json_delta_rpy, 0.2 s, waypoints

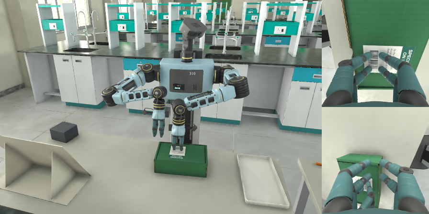R 381 -130 130, 24 -1 -97, -97 1 -24, 17, tips 18 -17 131, 19 17 131, -19 17 131, -19 -17 131. L 437 -20 93, 1 0 -100, 100 -1 1, 13, tips 19 15 130, 19 -15 131, -19 -15 131, -19 15 131. Base. Camera 1485 40 771, -91 -13 -40, -14 99 -1

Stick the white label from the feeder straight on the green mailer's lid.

{"right": {"position": {"x": 0.0, "y": 0.0, "z": 0.7}, "rotation": {"roll": -0.1, "pitch": 0.0, "yaw": 0.0}, "grip": 0.16, "thumb": {"thumb_x": 0.0, "thumb_y": -0.3, "thumb_z": -0.5}, "index": {"index_x": 0.0, "index_y": 0.0, "index_z": -0.2}, "middle": {"middle_x": 0.0, "middle_y": 0.7, "middle_z": 0.1}, "ring": {"ring_x": 0.0, "ring_y": -0.8, "ring_z": 0.1}}, "left": {"position": {"x": -0.9, "y": 0.5, "z": -6.7}, "rotation": {"roll": 0.1, "pitch": 0.6, "yaw": 0.0}, "thumb": {"thumb_x": -0.1, "thumb_y": 0.9, "thumb_z": 0.9}, "index": {"index_x": 0.0, "index_y": 0.1, "index_z": 0.0}, "middle": {"middle_x": 0.0, "middle_y": 0.7, "middle_z": 0.4}, "ring": {"ring_x": 0.0, "ring_y": 2.0, "ring_z": 1.0}}}
